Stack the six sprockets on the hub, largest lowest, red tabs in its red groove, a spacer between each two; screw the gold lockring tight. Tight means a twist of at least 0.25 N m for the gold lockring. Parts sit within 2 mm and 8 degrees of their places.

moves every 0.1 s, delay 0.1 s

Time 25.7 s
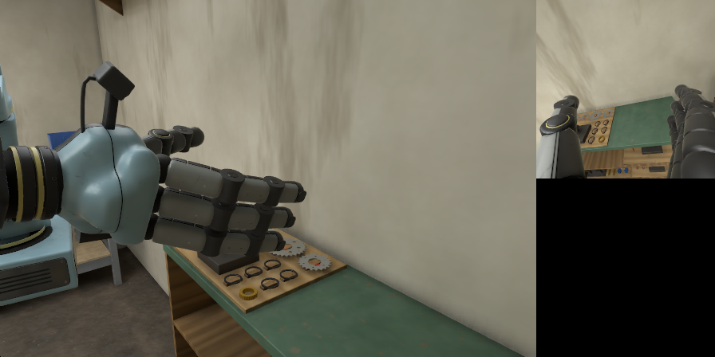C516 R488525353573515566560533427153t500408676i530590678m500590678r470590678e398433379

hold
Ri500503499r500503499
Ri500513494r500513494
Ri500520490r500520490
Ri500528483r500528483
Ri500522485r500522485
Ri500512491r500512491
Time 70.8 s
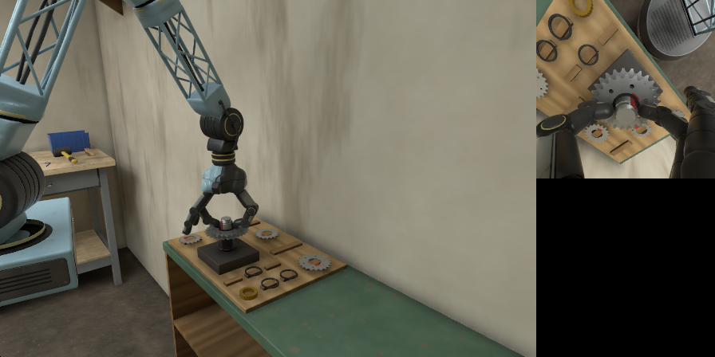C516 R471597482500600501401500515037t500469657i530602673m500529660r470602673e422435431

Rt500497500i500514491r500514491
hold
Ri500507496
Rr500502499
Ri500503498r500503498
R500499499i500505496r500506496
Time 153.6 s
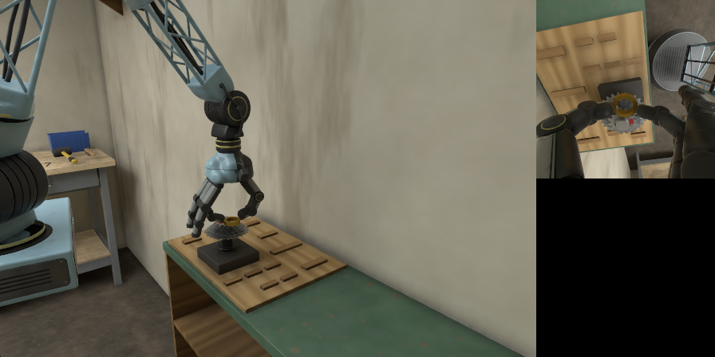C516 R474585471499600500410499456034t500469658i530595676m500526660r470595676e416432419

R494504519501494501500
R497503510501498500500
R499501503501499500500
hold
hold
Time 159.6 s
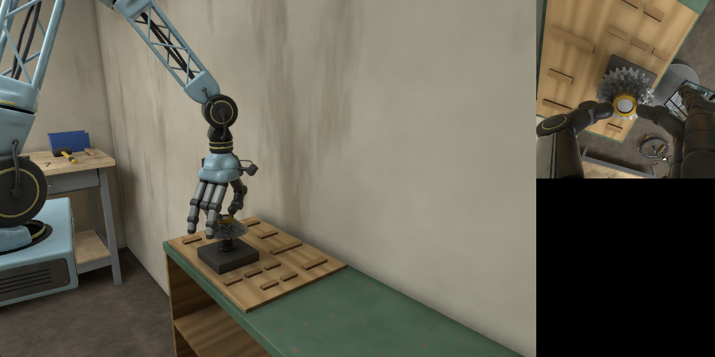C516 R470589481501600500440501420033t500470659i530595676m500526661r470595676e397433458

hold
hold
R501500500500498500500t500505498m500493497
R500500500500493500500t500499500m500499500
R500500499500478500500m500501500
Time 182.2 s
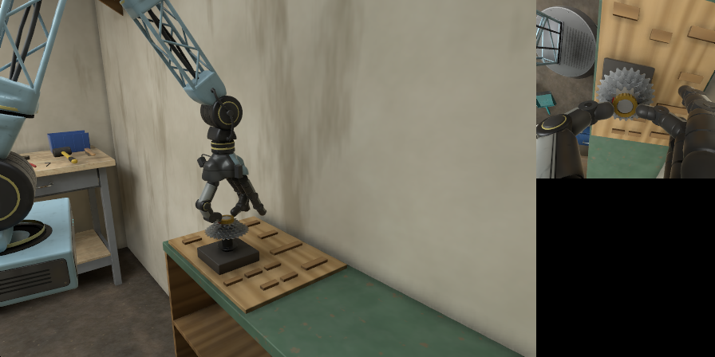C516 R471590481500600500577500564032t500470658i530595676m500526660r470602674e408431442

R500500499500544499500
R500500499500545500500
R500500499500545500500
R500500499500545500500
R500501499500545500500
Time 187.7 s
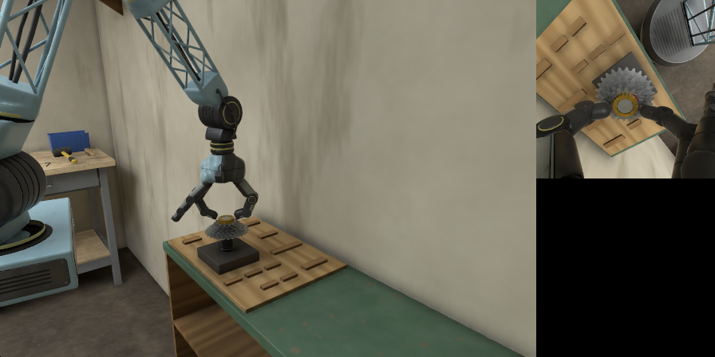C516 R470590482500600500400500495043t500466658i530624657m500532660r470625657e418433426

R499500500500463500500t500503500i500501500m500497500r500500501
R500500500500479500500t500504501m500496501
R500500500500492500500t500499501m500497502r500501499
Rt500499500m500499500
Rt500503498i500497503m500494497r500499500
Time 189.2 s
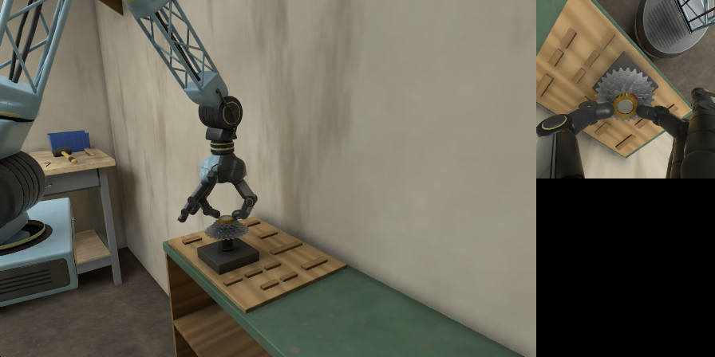C516 R470590482500600500405500531032t500470658i530610669m500526660r470609670e417433429

R501500500500545499500t500511495i500497502m500482492
R501500500500545499500
R501500500500545500500t500512495m500481491r500501499
R501500500500545500500
R501501500500545500500t500513494i500498501m500479490
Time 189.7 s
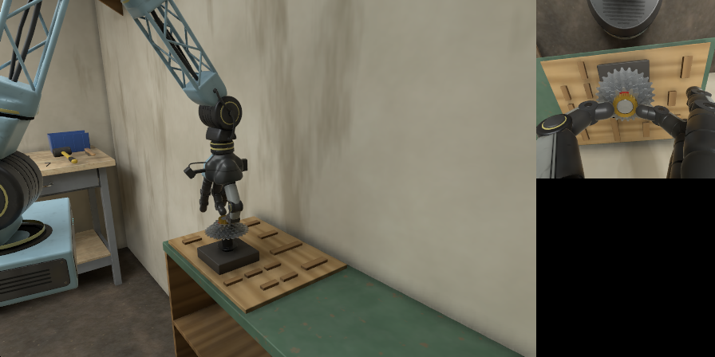C516 R471590482501600500462500592032t500470658i530605672m500526660r470609669e413432435

R501501500500544500500m500479489r500502499
R501501500501540500500t500514493i500497501r500502498
R501500500501535500500i500497502
R501500500500532500500i500496502r500500499
R501500500500531500500i500496502r500494503
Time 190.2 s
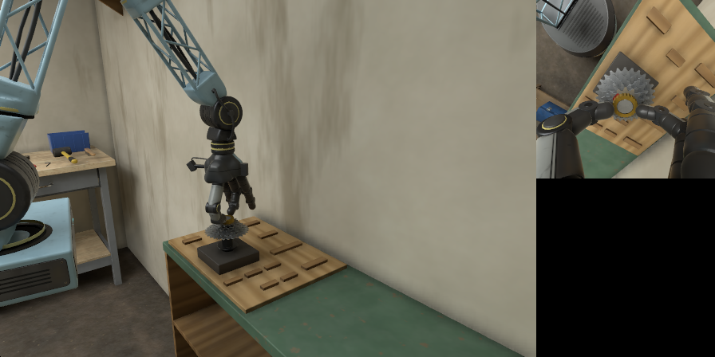C516 R471590481500600500538500592032t500470658i530602673m500526660r470607670e410432439

R501500500500532500500i500498501r500492505
R501500500500532500500i500498500r500492505
R501500500500531499500
R500500500500531499500i500498501r500498501
R500500499501532500500i500498501
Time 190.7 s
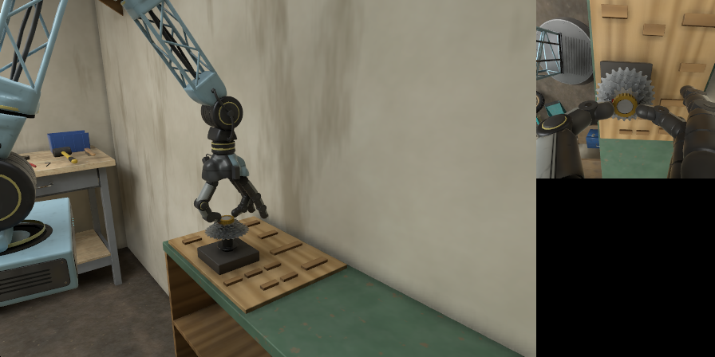C516 R471590481500600500584500554032t500470658i530597675m500526660r470599675e408432442

R501500499501532500500
R500500499500531499500
R500500500500531499500
R500500500500532500500
R500500499500532500500
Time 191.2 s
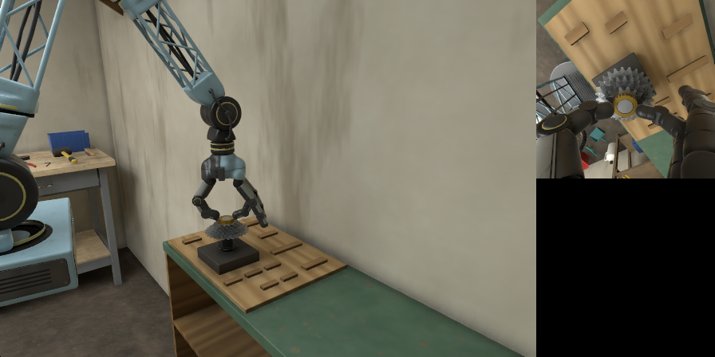C516 R471590481501600500600499497032t500470658i530595676m500526660r470599675e406431445

R500500499500532500500
R500500499500532500500
R500500500500532500500
R499500500500532499500
R499500500500532499500
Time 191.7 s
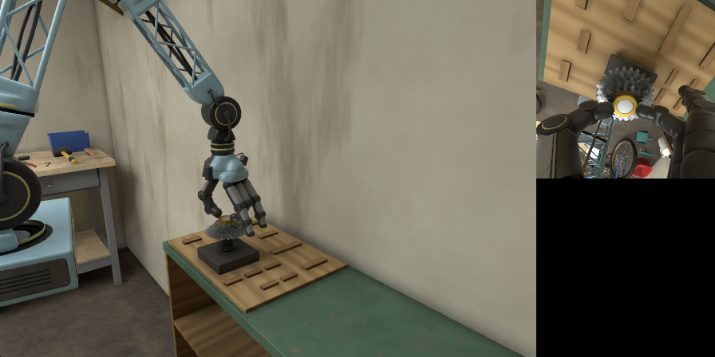C516 R470590481500600500581500441032t500470659i530595676m500526660r470599675e404432448

R500500499500532500500
R500500500500532500500
R499500500500532500500
R499500500500525500500
R500500500500517500500
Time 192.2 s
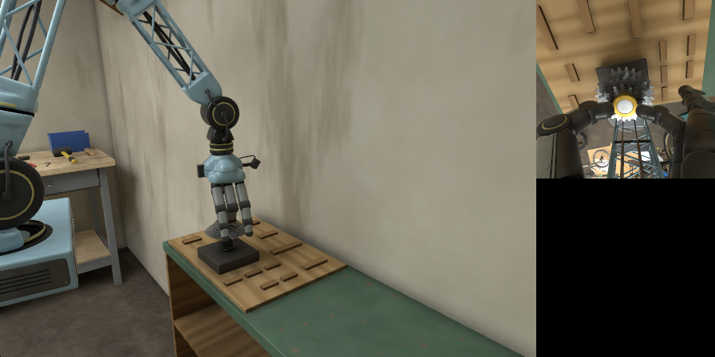C516 R470590481501600500533500406032t500470659i530595676m500526660r470599675e402432451

R500500500500513500500
R500500500500498500500
hold
R500500500500498500500
hold
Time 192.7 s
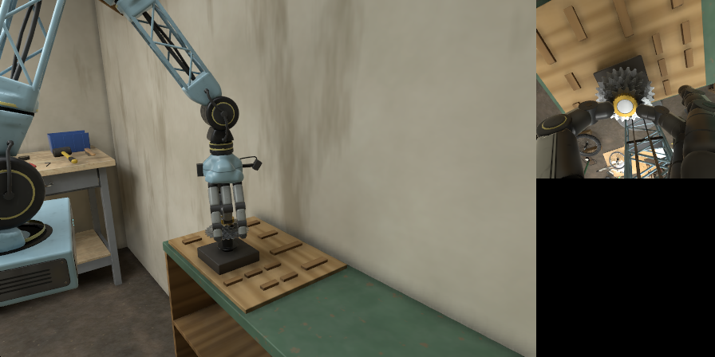C516 R470590481501600500523500403033t500470659i530595676m500526660r470599675e401432452

hold
R499500500500503500500
R499501500500506501500
R499501500500507501500
R499501500500507500500
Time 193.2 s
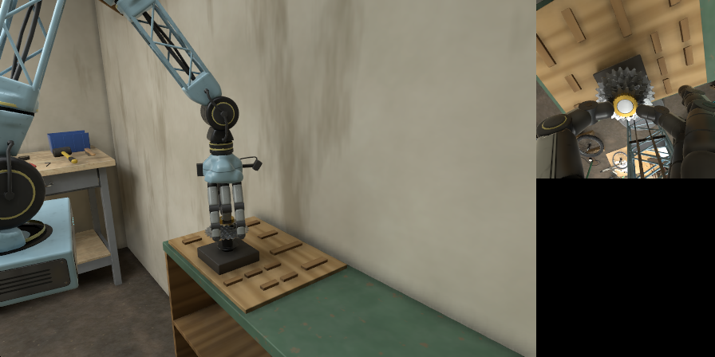C516 R470590481500600500518500402033t500470659i530595676m500526660r470599675e401432453

R499501500500505500500
R500501500500504500500
R500501500500504500500
R500501500500504500500
hold
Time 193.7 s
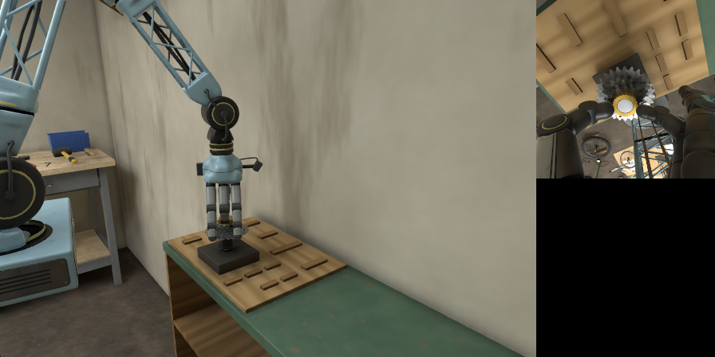C516 R470590481500600500511500401033t500470659i530595676m500526660r470599675e401432453

R500501501500503500500
R500501500500504500500
R500501500500504500500
R500501500500503500500
R500500500500503500500
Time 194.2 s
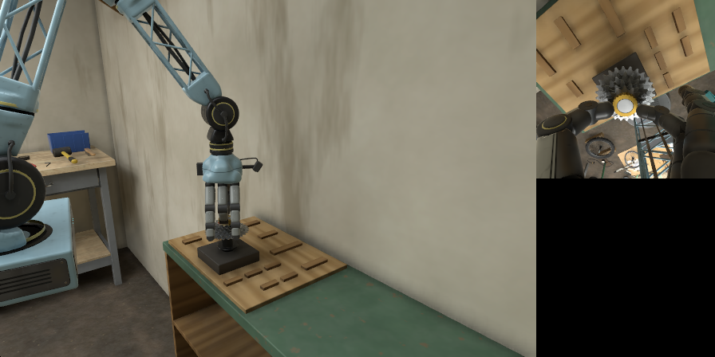C516 R470590481500600500506500400033t500470659i530595676m500527660r470599675e401432453

R500500500500504500500
R500501500500504500500
R500501500500505500500
R500500500500507500500
R500500500500508500500
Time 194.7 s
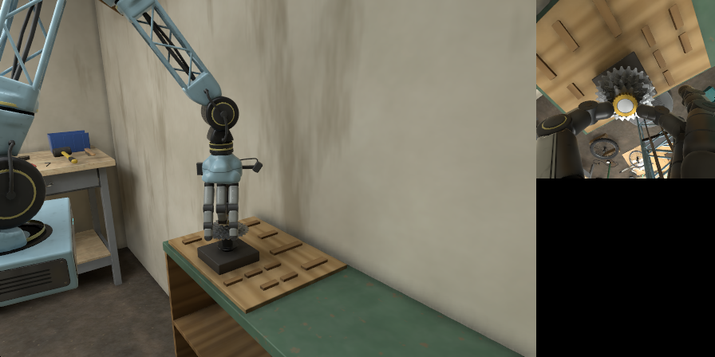C516 R470590481500600500500500400033t500470659i530595676m500527660r470599675e401432454

R500500500500507500500
R500500500500507500500
R500500500500508500500
R500500500500508500500
R501500500500507500500
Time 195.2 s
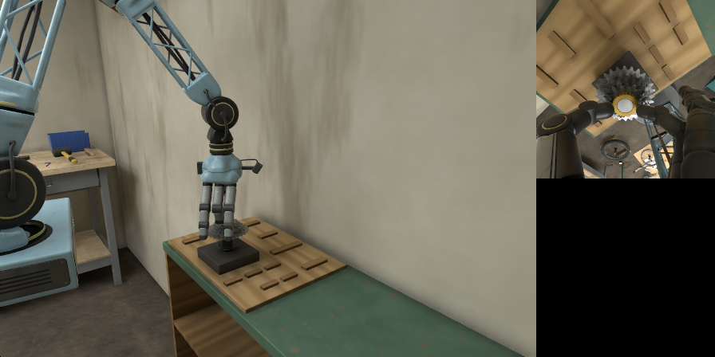C516 R470590481500600500487500401033t500470659i530595676m500526660r470599675e400432455

R501500500500507500500
R500500500500507500500
R500500500500507500500
R500500500500507500500
R500500500500499500500
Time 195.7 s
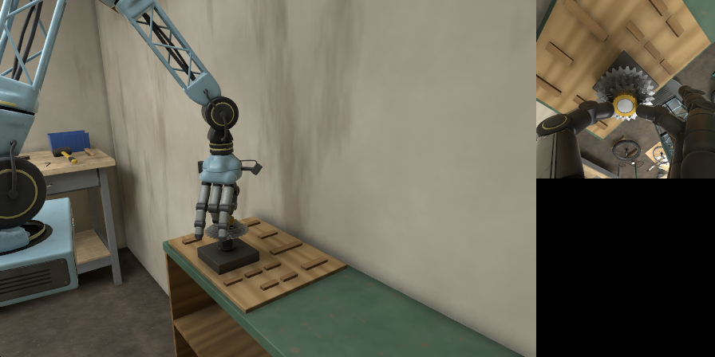C516 R470590481500600500475500403032t500470659i530595676m500526660r470599675e400432456

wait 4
Rt500511494m500483492
Rt500504498m500493498
Rt500499500m500500501
Rm500501500
Rt500499500
R500500500t500498500m500502500
Rt500496500m500503500
